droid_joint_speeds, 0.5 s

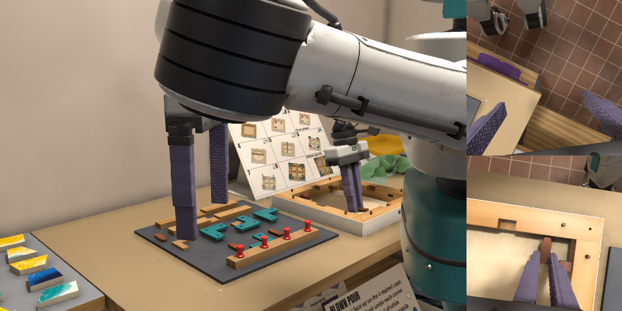R joints 78 107 -98 113 -86 80 -142, 213 -499 38, -19 12 -98, 56 83 0, 15. L joints 108 40 -89 109 107 -97 71, 405 151 241, 0 0 -100, 0 100 0, 128. Torso joints 356. Base. Camera 206 727 458, 26 -94 -23, -97 -26 -2

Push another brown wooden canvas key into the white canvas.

[-0.04, 0.00, -0.05, 0.02, -0.03, -0.08, 0.01, 0.90, 0.00, 0.00, 0.00, 0.00, 0.00, 0.00, 0.00, 0.00, 0.000, 0.000, 0.000, 0.000]
